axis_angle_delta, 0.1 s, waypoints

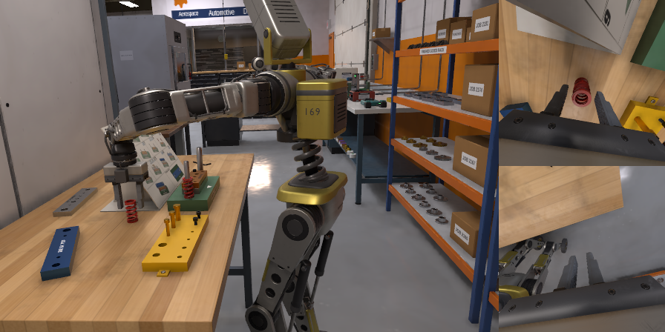R 336 -385 1083, 0 0 -100, 34 -94 0, 18. L 383 374 912, 0 0 -100, -91 -42 0, 50. Base. Camera -426 1117 1283, 47 -85 -25, -88 -47 -4

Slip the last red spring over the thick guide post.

right position: 0.0 0.0 0.0; rotation: 0.04 0.81 0.59 0.2; gripper: 1.9
left position: 0.0 0.0 0.1; rotation: -0.24 -0.85 -0.47 0.9; gripper: 0.0
base: 0.0 0.0 0.0
